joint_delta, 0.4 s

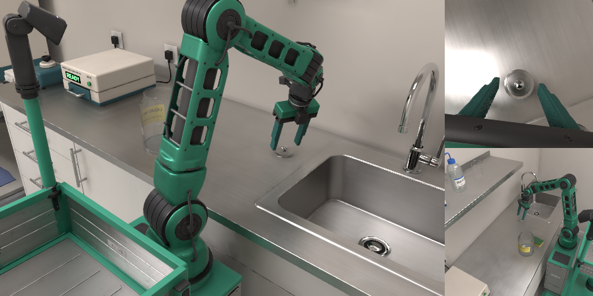R joints 15 9 3 116 -25 47 -55, 757 -49 211, 14 27 -95, 89 -46 0, 77. Camera -282 -677 859, 66 57 -49, 65 -76 0

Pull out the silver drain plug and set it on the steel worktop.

R495511500507510483491500
